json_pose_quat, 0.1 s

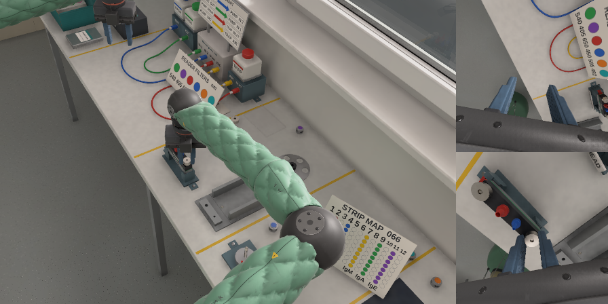R 753 150 89, 0 0 -100, 68 -73 0, 21. L 839 509 280, 0 0 -100, 61 -80 0, 50. Camera 154 -476 1072, 53 42 -74, 66 -75 4
{"right": {"position": [0.753, 0.150, 0.089], "rotation": [0.002, -0.930, -0.367, -0.002], "gripper": 0.021}, "left": {"position": [0.839, 0.509, 0.280], "rotation": [0.000, -0.948, -0.319, 0.001], "gripper": 0.050}}

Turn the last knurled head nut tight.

{"right": {"position": [0.753, 0.150, 0.088], "rotation": [0.001, -0.923, -0.385, -0.002], "gripper": 0.000}}
